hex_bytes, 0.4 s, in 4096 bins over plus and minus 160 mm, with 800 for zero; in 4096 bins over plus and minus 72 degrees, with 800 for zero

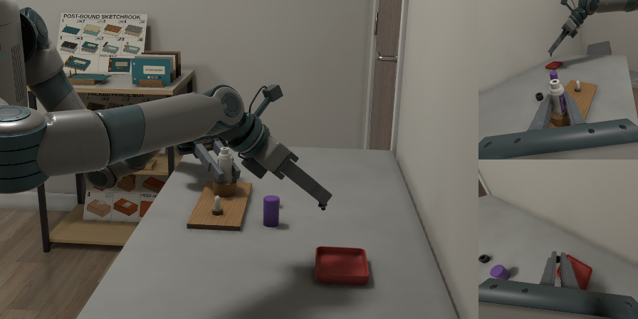R 148 411 1080, 71 66 25, 33 0 -94, 11. L -25 469 1358, 46 34 -82, -87 0 -49, 30. Base. Camera 1312, 0 31 95, 100 0 0

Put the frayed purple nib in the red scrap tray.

640A8EA327DE841821FFF801802804800800800FFF800800800
